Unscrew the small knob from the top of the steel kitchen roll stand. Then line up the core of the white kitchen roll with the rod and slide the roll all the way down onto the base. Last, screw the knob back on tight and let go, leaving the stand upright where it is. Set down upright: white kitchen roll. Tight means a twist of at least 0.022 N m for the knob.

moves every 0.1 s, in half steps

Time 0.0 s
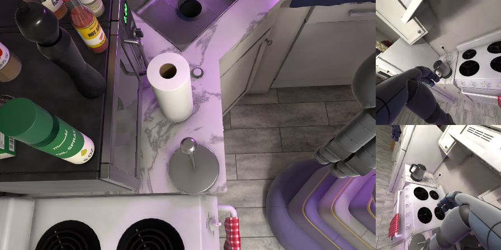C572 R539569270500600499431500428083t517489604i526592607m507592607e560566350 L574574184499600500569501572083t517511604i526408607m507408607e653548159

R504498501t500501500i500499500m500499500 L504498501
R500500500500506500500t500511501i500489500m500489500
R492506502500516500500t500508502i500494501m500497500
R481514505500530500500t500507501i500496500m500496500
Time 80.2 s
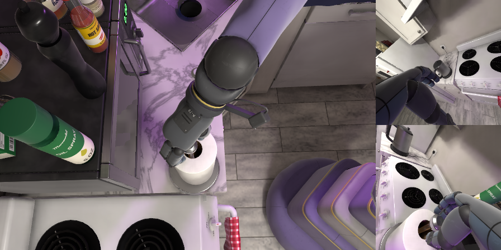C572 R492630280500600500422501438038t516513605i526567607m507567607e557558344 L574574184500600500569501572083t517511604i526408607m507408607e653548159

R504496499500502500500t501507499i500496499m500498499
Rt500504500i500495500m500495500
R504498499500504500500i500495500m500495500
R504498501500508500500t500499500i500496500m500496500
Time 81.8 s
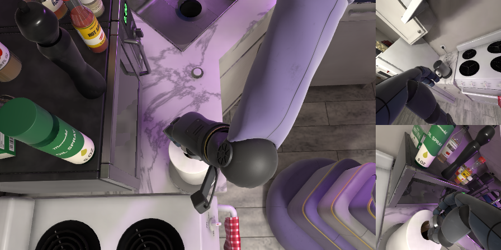C572 R492631279500600500436500577024t517520605i526560606m507560606e543554320 L574574184499600500569501572083t517511604i526408607m507408607e653548159

R502496501500600502500t500513497
R504496501500600502500
R505496503500600502500
R505496503500600502500
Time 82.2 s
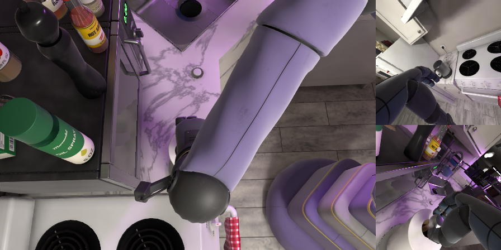C572 R492631279501600500505500600024t517520605i526560606m507560606e538556305 L574574184499600500569501572083t517511604i526408607m507408607e653548159

R505496503500588502500
R504496501500566502500
R505496503500552502500
R505496503500548500500t501511498i500493498m500497499
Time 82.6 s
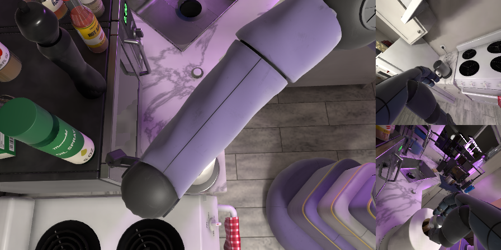C572 R492631279500600500552500585024t515520605i526560606m507560606e536560299 L574574184500600500569501572083t517511604i526408607m507408607e653548159

R504496499500492500500t503511498m500496499
R505496497t505511498i500492497
hold
hold
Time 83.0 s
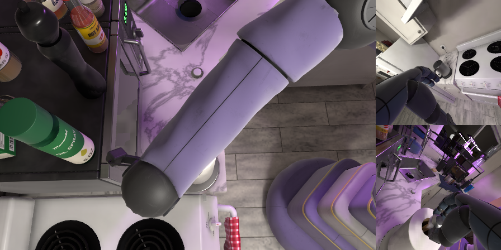C572 R493631279500600500553500585024t516520605i526560606m507560606e536560299 L574574184499600500569501572083t517511604i526408607m507408607e653548159

hold
R504496499500514500500t502513497i500490497
R504498499500530502500
R504498499500538502500
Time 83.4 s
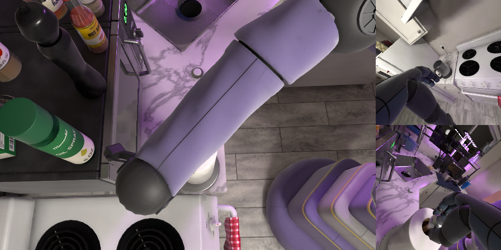C572 R492631279500600501562499579024t515521605i526560606m507560606e535561298 L574574184500600500569501572083t517511604i526408607m507408607e653548159

R504498499498536500500t505512497
R504498499498522500500
hold
hold
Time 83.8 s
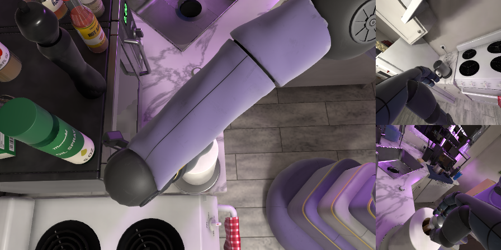C572 R493631279500600500574500568024t513521605i526560607m507560607e535562298 L574574184499600500569501572083t517511604i526408607m507408607e653548159

Rt508512497m500495498
Rt506509499i500493498m500496499
Rt502503500i500497500m500499500
Rt500499500i500501500m500501500
Rt500497500i500503500m500503500
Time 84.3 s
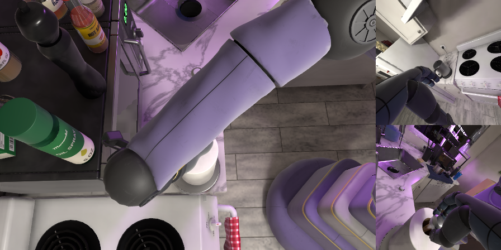C572 R493631279500600500574500568027t513519605i526561607m507561607e535562298 L574574184499600500569501572083t517511604i526408607m507408607e653548159

Rt500495500i500505500m500505500
Rt502487500i500513500m500513500
Rt503489500i500510499
Rt503493500m500507499
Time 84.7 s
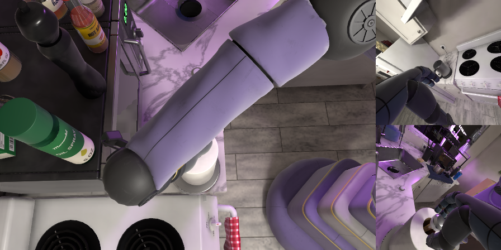C572 R492631279500600500574500567049t515508605i526573607m507573607e535562298 L574574184500600500569501572083t517511604i526408607m507408607e653548159

Ri500501500m500502500
hold
R504494501t501500500
R504482501500496500500
R504464501500490500500
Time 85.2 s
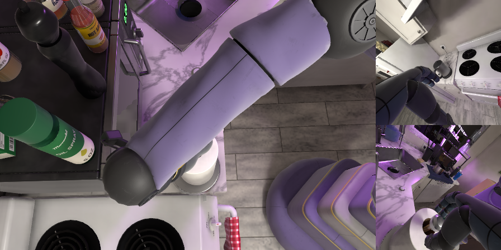C572 R492630279500600500574500568050t516507605i526573607m507573607e535562298 L574574184500600500569501572083t517511604i526408607m507408607e653548159

R511438503500482500500
R520422507500474500500
R532434511500468500500
R541456517500466500500
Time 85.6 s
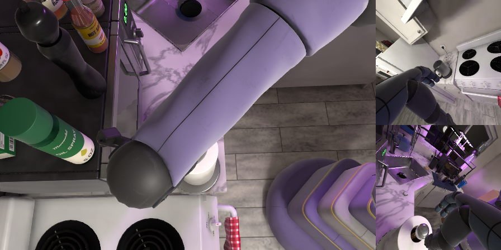C572 R495618280500600499562500578050t516508605i526573607m507573607e539553303 L574574184500600500569501572083t517511604i526408607m507408607e653548159

R548472521500466500500e530464544
R553478522500466500500e531466542
R550482520502472500500
R541486517500478500500
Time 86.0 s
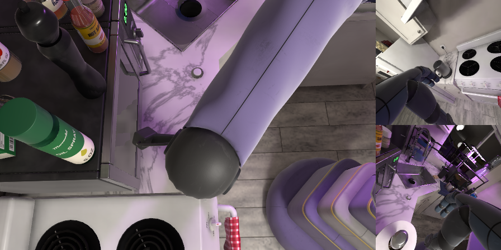C572 R506612285499600500539500592050t516508605i526573607m507573607e546546314 L574574184500600500569501572083t517511604i526408607m507408607e653548159

R530490511500484498500e515488519
R520492507500490498500e511486503
hold
hold
